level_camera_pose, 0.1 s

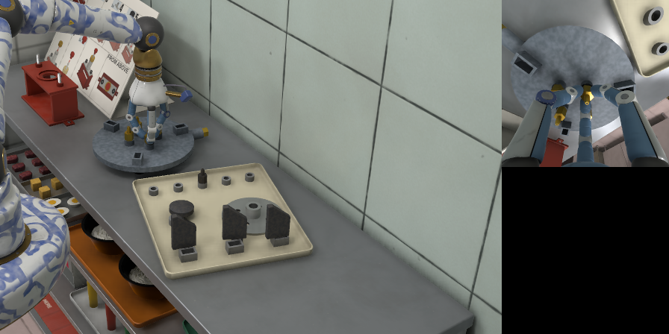R -198 969 1690, 0 100 0, -72 0 -70, 14, tips 0 -12 146, 13 10 147, -14 8 147. Base. Camera 1040, 2 53 85, 100 -4 0
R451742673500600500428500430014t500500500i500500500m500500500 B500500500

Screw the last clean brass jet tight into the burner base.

R451742672500600500417500444015t500497500i501499499m500498499
